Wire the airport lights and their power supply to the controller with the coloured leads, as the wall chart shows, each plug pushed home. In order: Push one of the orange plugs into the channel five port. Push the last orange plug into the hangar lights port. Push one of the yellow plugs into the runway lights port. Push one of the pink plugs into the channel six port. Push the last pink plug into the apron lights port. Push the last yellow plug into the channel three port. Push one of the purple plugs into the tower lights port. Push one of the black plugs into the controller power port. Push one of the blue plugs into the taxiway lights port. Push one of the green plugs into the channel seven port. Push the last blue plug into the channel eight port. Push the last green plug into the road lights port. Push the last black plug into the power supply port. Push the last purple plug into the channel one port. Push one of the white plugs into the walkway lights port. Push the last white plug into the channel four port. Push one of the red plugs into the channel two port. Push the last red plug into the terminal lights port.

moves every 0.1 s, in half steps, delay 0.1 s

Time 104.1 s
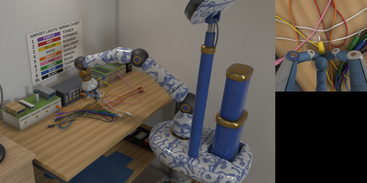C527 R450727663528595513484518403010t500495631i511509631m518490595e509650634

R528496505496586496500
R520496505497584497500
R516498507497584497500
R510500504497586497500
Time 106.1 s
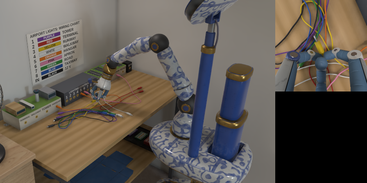C527 R452726654465592484507520598010t500496631i512508632m518490595e532628627

R477500492501584504500
R474500495502584507500
R462502502503580514500
R449504512506574520500
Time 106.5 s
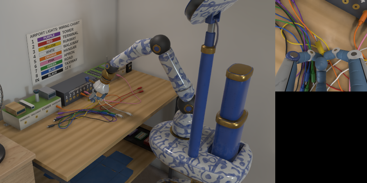C527 R447727654458590507560522577010t500496631i512508632m518490595e533625616

R438512524507560513500
R430522532504542504500e420558447
R437526533501524496500
R452524529497512492500
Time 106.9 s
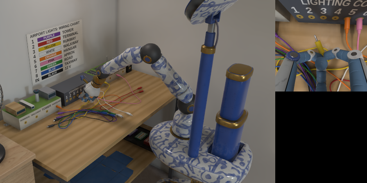C527 R434730659458587526583525549010t500496631i512508632m518490595e521632605

R475514517
hold
R500500500500500500500
hold
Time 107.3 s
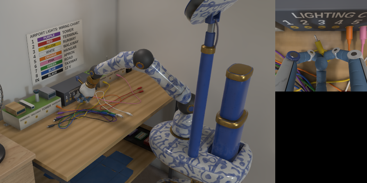C527 R430732662462589526586523546010t500496631i512508632m518490595e513640605

R500500500
hold
R499500501497506497500
R496500504496514493500
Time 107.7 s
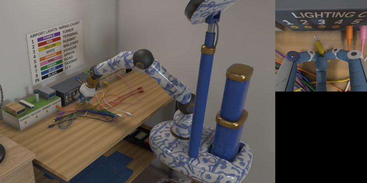C527 R430732662463589526586523545010t500496631i512508632m518490595e513640605

R492500506494520492500
R492500506493522490500
R493502507491520492500
R493502507493518493500
